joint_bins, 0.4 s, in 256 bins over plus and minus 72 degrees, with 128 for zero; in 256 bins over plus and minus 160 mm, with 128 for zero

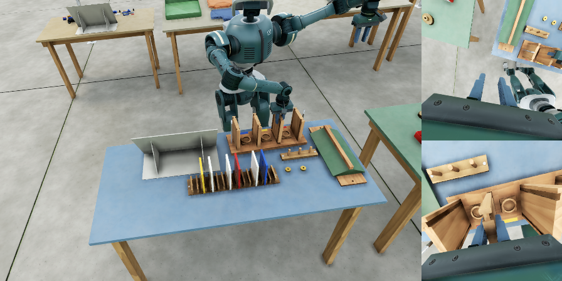R joints 93 16 -115 101 -92 66 103, 398 -28 157, 0 0 -100, -31 -95 0, 18. L joints 133 59 -103 83 -70 116 9, 432 380 529, 0 0 -100, -30 -95 -1, 30. Torso joints 488. Base. Camera 1333 -864 1203, -66 29 -69, 45 89 -5

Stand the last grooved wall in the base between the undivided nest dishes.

127 128 128 127 127 127 128 0 128 128 128 128 128 128 128 68 128 128 128 128
